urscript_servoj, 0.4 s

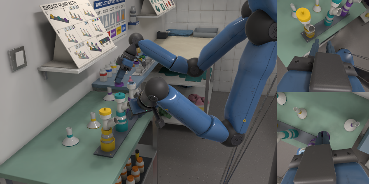R joints -5 36 84 12 -96 -24, 700 -116 993, 39 24 -89, 54 -84 0, 5. L joints 26 6 127 45 -108 -47, 489 251 1005, 50 -50 -71, -71 -71 0, 28. Torso joints 671. Base. Camera 190 1126 1485, 28 -88 -39, -95 -30 -2
servoj([-0.0842, 0.6279, 1.4723, 0.2117, -1.6696, -0.4144]) # right
rq_move(241) # right
servoj([0.4573, 0.0961, 2.2092, 0.7788, -1.8831, -0.8276]) # left
rq_move(178) # left
set_torso([0.671])
set_base([0.000, 0.000, 0.0000])

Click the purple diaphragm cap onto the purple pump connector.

servoj([-0.1874, 0.5545, 1.8054, 0.1137, -1.8978, -0.1819]) # right
rq_move(255) # right
servoj([0.4578, 0.0958, 2.2102, 0.7790, -1.8834, -0.8275]) # left
